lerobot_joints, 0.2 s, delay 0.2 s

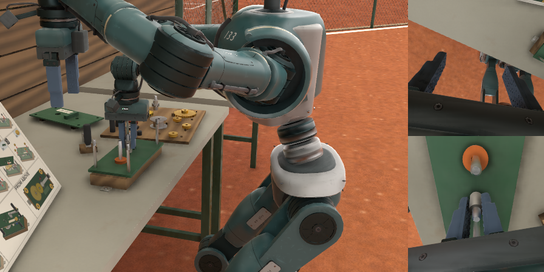R joints 87 26 -98 109 -96 83 -7, 389 -56 72, 1 -1 -100, 100 1 1, 17. L joints 118 62 -92 100 -72 110 -138, 417 322 317, 0 0 -100, 0 -100 0, 80. Torso joints 345. Base. Camera 118 1154 559, 5 -93 -35, -100 -6 2
{"right_j1.pos": 86.9, "right_j2.pos": 26.1, "right_j3.pos": -97.8, "right_j4.pos": 109.4, "right_j5.pos": -96.1, "right_j6.pos": 82.7, "right_j7.pos": -6.6, "right_grip.pos": 15, "left_j1.pos": 118.4, "left_j2.pos": 61.9, "left_j3.pos": -92.2, "left_j4.pos": 100.4, "left_j5.pos": -71.9, "left_j6.pos": 109.9, "left_j7.pos": -138.5, "left_grip.pos": 73, "t1.pos": 345.4, "forward.pos": 0.0, "left.pos": 0.0, "turn_left.pos": 0.0}

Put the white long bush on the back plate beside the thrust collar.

{"right_j1.pos": 86.0, "right_j2.pos": 26.0, "right_j3.pos": -98.4, "right_j4.pos": 109.0, "right_j5.pos": -97.2, "right_j6.pos": 82.0, "right_j7.pos": -6.5, "right_grip.pos": 0, "left_j1.pos": 118.4, "left_j2.pos": 61.9, "left_j3.pos": -92.2, "left_j4.pos": 100.4, "left_j5.pos": -71.9, "left_j6.pos": 109.9, "left_j7.pos": -138.5, "left_grip.pos": 73, "t1.pos": 345.5, "forward.pos": -0.1, "left.pos": 0.0, "turn_left.pos": 0.0}
